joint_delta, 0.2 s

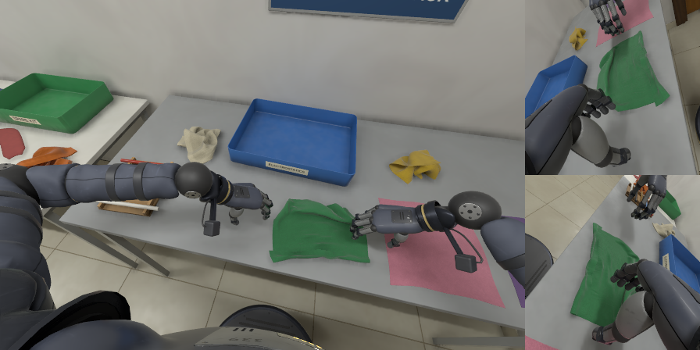R joints 12 61 -25 115 90 -68 -55, 386 -242 86, 0 1 -100, 12 99 1, 77, tips 15 1 125, 21 93 125, 4 93 125, -12 94 121, -27 92 108. L joints 59 55 -85 128 56 -48 12, 382 93 103, 0 0 -100, -43 91 0, 66, tips 15 -7 125, 21 -87 125, 4 -88 125, -12 -88 122, -27 -88 109. Torso joints 787. Base. Head 10 52. Camera 124 13 641, 61 11 -79, 17 -98 0

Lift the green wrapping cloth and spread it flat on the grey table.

R506485482502487490490499t500500500i500501500m500500500r500500500l500502500 L482422486494456475514505t500503500i500498500m500498500r500497500l500497499 B500500500 E500500
